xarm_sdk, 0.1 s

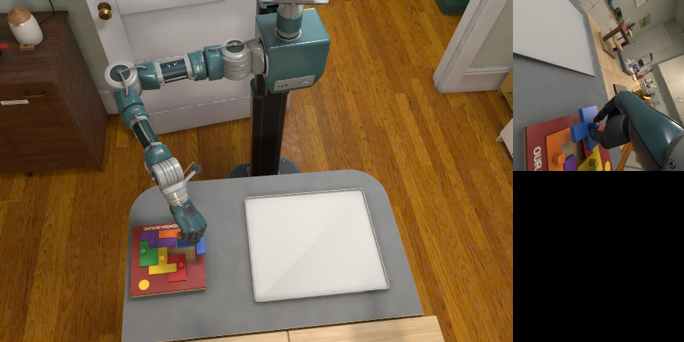R 508 -399 99, 25 -24 -94, 80 60 6, 4, tips 15 31 125, 16 57 126, 6 43 69, -10 41 61, -21 40 55. Base. Camera 1024 -353 1260, -51 14 -85, 23 97 3
arm.set_servo_cartesian([507.8, -399.2, 99.1, 176.5, 19.8, 125.9])
arm.set_gripper_position(34)
arm.move_thumb(15.1, 31.4, 124.8)
arm.move_index(15.9, 56.9, 126.4)
arm.move_middle(6.0, 43.5, 69.0)
arm.move_ring(-10.2, 41.0, 60.8)
arm.move_little(-21.2, 40.2, 55.3)
base.move(0.0, 0.0, 0.0)

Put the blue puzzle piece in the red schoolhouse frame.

arm.set_servo_cartesian([505.0, -430.7, 81.4, 176.7, 19.7, 124.8])
arm.set_gripper_position(0)
arm.move_thumb(15.9, 37.7, 123.4)
arm.move_index(16.8, 51.1, 124.8)
arm.move_middle(6.0, 43.4, 69.2)
arm.move_ring(-10.4, 41.3, 60.5)
arm.move_little(-20.6, 39.7, 55.7)
